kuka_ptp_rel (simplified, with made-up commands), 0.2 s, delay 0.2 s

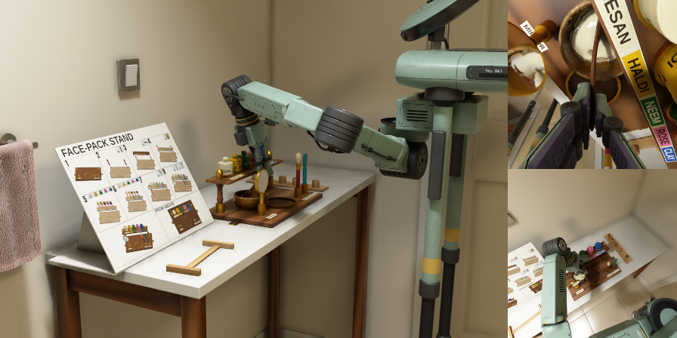R joints -84 109 76 105 50 103 91, 582 154 919, -20 -24 -95, 87 -50 -6, 4. Torso joints 544. Base. Camera -208 1742 1324, 45 -87 -22, -89 -46 0

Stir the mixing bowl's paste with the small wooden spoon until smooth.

PTP_REL {A1 0.24, A2 -1.90, A3 -0.68, A4 -0.42, A5 -2.67, A6 0.54, A7 1.22}
GRIP(0.2)
